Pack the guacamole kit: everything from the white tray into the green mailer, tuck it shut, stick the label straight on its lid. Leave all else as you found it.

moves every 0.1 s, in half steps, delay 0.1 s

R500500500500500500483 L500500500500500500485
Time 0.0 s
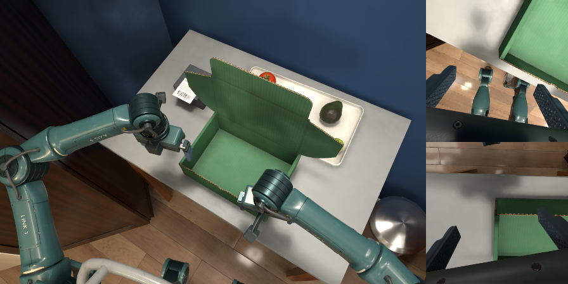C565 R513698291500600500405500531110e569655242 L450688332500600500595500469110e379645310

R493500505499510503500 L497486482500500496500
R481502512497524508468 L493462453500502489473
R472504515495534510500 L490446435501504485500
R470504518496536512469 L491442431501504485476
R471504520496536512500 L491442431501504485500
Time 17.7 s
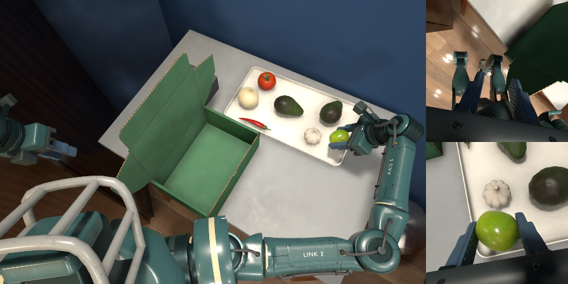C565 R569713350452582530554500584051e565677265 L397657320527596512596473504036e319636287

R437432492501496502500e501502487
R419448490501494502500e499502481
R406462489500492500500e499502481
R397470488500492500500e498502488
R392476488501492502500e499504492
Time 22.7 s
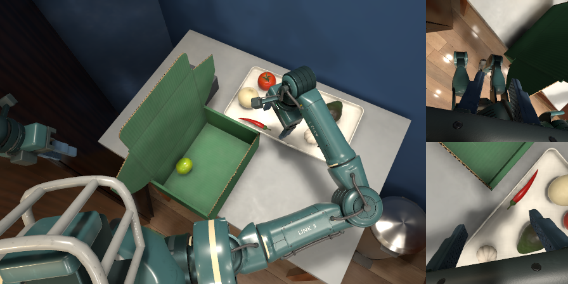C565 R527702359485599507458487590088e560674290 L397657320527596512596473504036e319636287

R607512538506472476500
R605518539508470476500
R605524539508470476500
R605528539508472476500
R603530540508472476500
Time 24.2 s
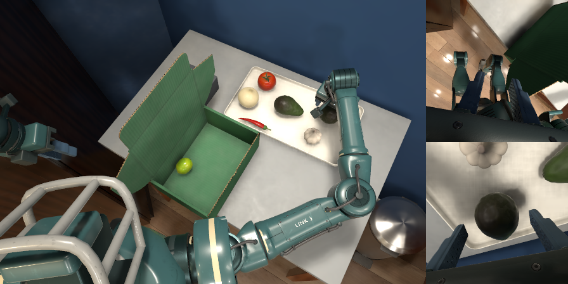C565 R574726377513598516422500563085e559678295 L397657320527596512596473504036e319636287

R507548508500500500497
R503524503
R501506502502500499497
R500500500
R500500500500500500497
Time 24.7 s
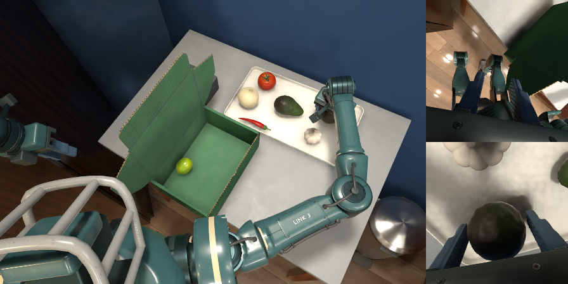C565 R575733378513598516422500563079e558679295 L397657320527596512596473504036e319636287

hold
R498498501500500500497
hold
R500500500500500500497
hold
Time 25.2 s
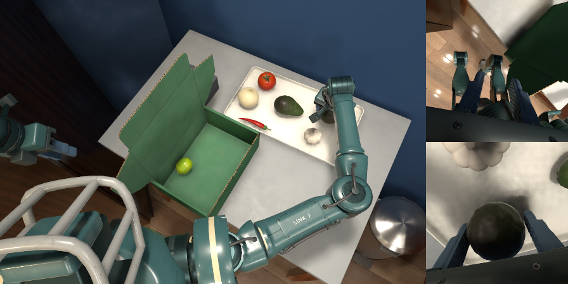C565 R575733378513598516422500563070e558679295 L397657320527596512596473504036e319636287

R500500500500500500497
hold
R500500500500500500497
hold
R500500500500500500497
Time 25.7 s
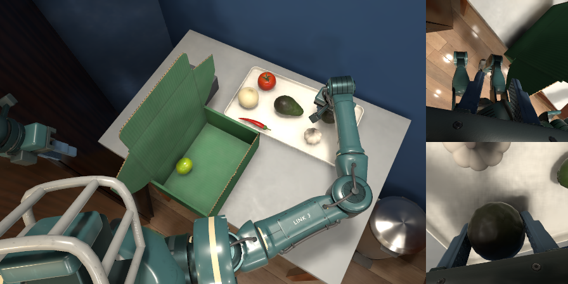C565 R575733378513598516422500563065e558679295 L397657320527596512596473504036e319636287

hold
R500500500500500500497
R500500500500500500497
R500500500500500500497
R500500500500500500497
R500500500500500500497
R500500500500500500497
R500500500500500500497
R500496500500500500497
R500478500
R500454500500500500497
R498424501
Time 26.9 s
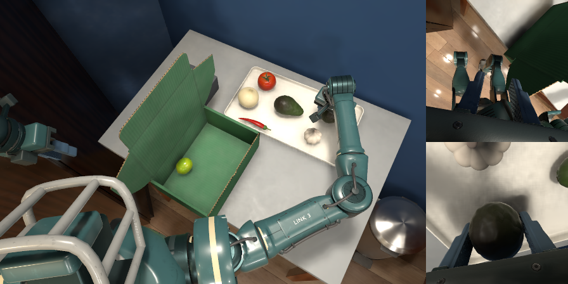C565 R575731378513598516422500563062e558679295 L397657320527596512596473504036e319636287

R493402498
R477404490
R458420480500498500497
R439440470
R424456463
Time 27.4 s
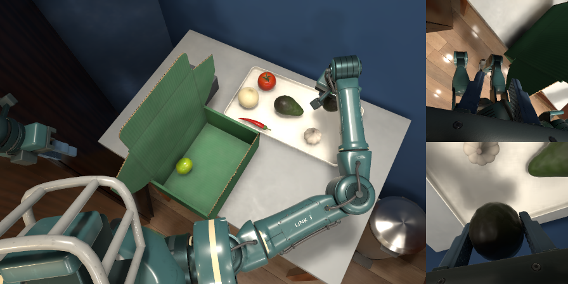C565 R568707375513598516422500562062e559674294 L397657320527596512596473504036e319636287

R413466458
R406472455
R402478452
R402484452499498503500
R400490452
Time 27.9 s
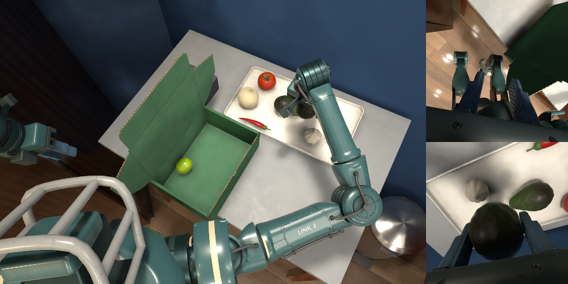C565 R544699363514598517422501562062e560674290 L397657320527596512596473504036e319636287

R400496452
R398500451e495488508
R398500451e493488520
R398500451499498503500e486490531
R398504451e481486539
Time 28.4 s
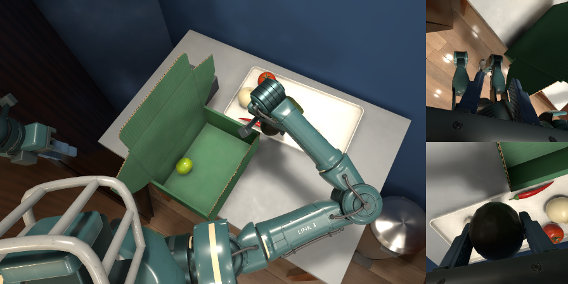C565 R520698352513598517421500562062e560672292 L397657320527596512596473504036e319636287

R398502451
R397500449
R397500449498498501500
R398502451e451466568
R398502451e444442560
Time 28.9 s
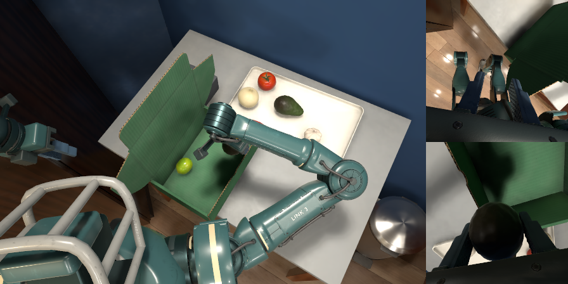C565 R490698337513598517420500560062e549666309 L397657320527596512596473504036e319636287

R397500449e434432557
R399502449e423444562
R405508453499498503500e414460561
R421528462e423478551
R442550471
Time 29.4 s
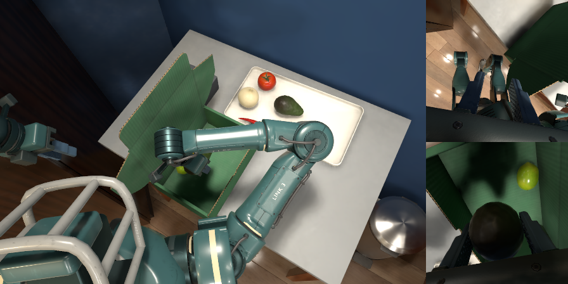C565 R464699325513598518420500560062e529653325 L397657320527596512596473504036e319636287

R465576481
R484596491498500501500
R495606498
R497602499e490556519
R499580498e494538511
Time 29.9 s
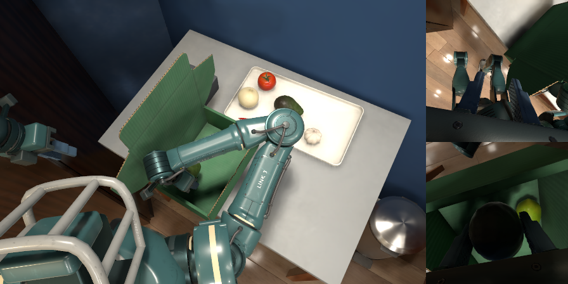C565 R458723322513598517420500560062e522664332 L397657320527596512596473504036e319636287

R499554498500500500513
R499526498
hold
hold
R500494500
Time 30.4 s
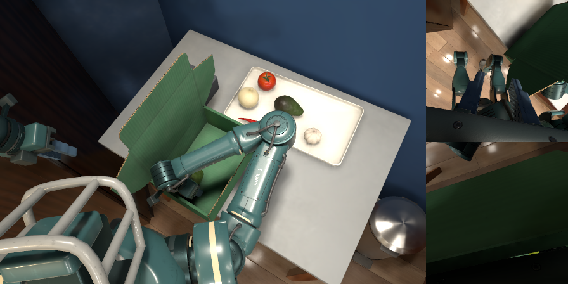C565 R458733321513598517420500560075e521668334 L397657320527596512596473504036e319636287

R501458502
R501418502
R500400500
R503402501
R511414513498502501500
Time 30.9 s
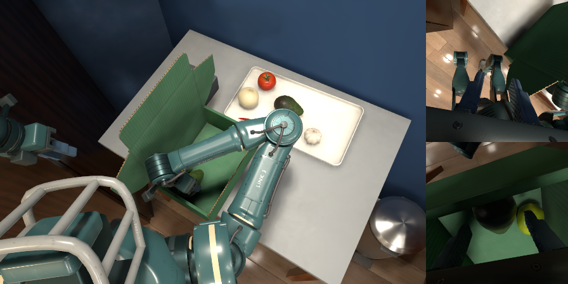C565 R458718322513598517420500560075e523660331 L397657320527596512596473504036e319636287

R522432528498504501500
R536458548500506500500e542490469
R548478563500508500500e547504467
R558490574500512500500e548520469
R562498579502512499500
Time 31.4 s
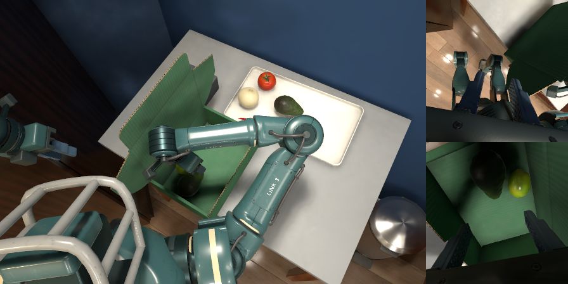C565 R467702333513598515423500564075e535657322 L397657320527596512596472504036e319636287

R563500581501512497500
R561500581501512497500
R561502581502512499500
R563502581500512500500
R563500581500510500500
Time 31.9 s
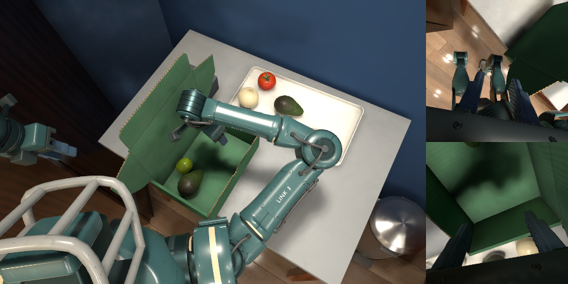C565 R484702355515598514431500572075e542663317 L397657320527596512596472504036e319636287

R561500581502510499500
R559500580502512499500
R559500580502512499509
R559500582502512499500
R560504584502512499511e481494518
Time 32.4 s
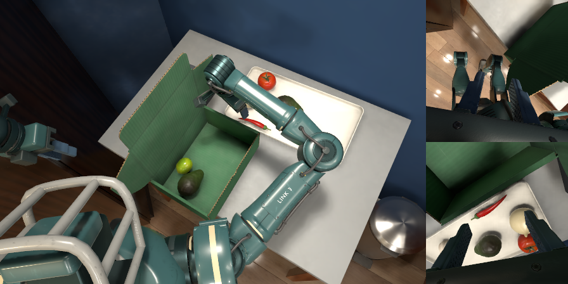C565 R499702375516598512438500579079e542664317 L397657320527596512596473504036e319636287

R555514588502512499500
R547524589502510499500
R541530589501510497500
R539530586501512497500
R535530579502510499500
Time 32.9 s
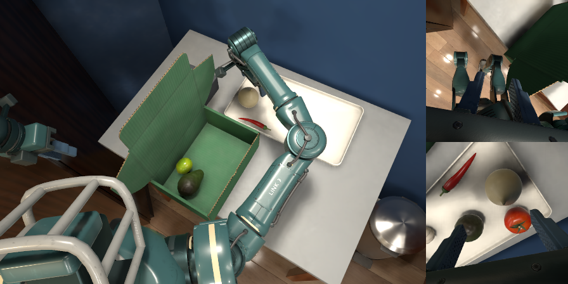C565 R515707400517598509448501586090e530665328 L397657320527596512596473504036e319636287

R532528573504508499500
R523520555504506499500
R509510529502504499500
hold
hold
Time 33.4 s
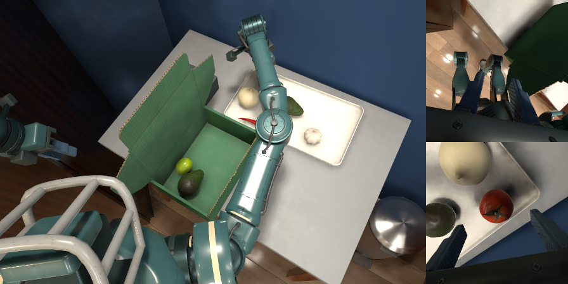C565 R521712414518598509454500589090e518667335 L397657320527596512596473504036e319636287

hold
R507534502
R519566504500500500497
R521580505500500500500
R517574506502500499497
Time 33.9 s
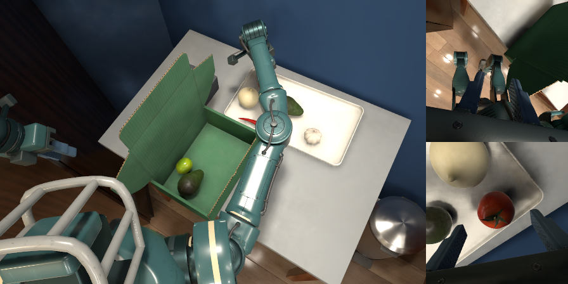C565 R524722414518598509454500589087e519673335 L397657320527596512596473504036e319636287

R511560506500500500497
R508544503500500500500
R503524503500500500497
R503508501
R498500501500500500497
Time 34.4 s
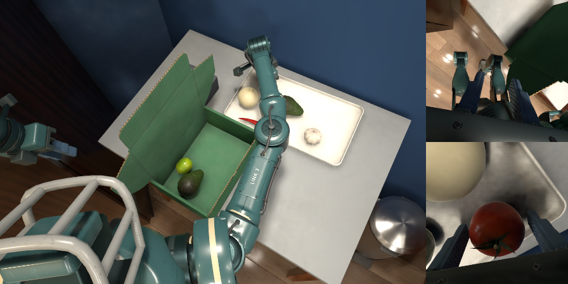C565 R526734416518598509454500589081e518677336 L397657320527596512596473504036e319636287

hold
R500500500500500500497
hold
R500500500500500500497
hold
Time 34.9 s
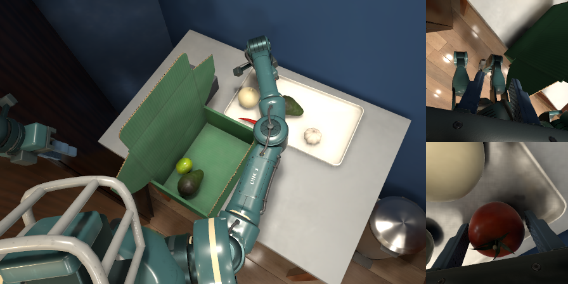C565 R526734416518598509454500589072e518677336 L397657320527596512596473504036e319636287

R500500500500500500497
hold
R500500500500500500497
hold
R500500500500500500497
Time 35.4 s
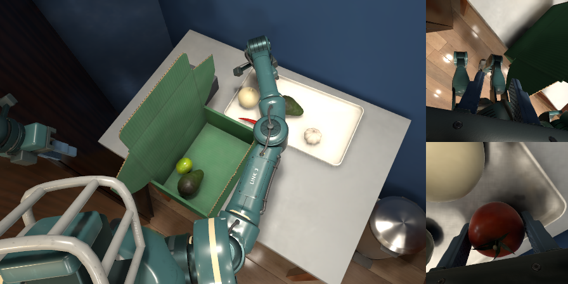C565 R526734416518598509454500589066e518677336 L397657320527596512596473504036e319636287

hold
R500500500500500500497
hold
R500500500500500500497
R500500500500500500497
R500500500500500500497
R500500500500500500497
R500500500500500500497
R500500500502500499497
